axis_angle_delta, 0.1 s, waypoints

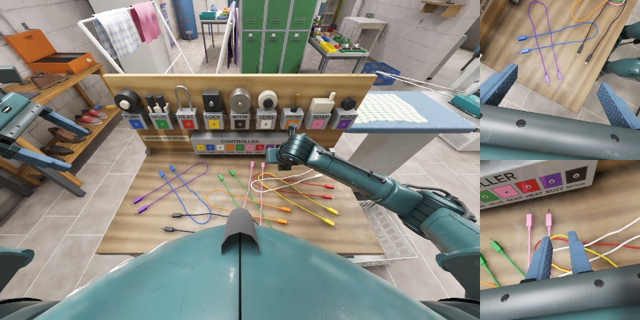R 500 -135 126, 57 2 -82, 3 -100 0, 23. L 378 395 311, 15 -47 -87, -96 -29 0, 110. Base. Head 0 49. Camera 108 0 574, 66 0 -75, 0 -100 0

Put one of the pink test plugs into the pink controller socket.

right position: 2.1 3.7 -2.1; rotation: 0.39 -0.09 -0.92 0.4
left position: 0.2 0.6 0.6; rotation: 0.17 0.06 -0.98 8.6
base: -0.1 0.0 0.0
head: 0.4 -0.3
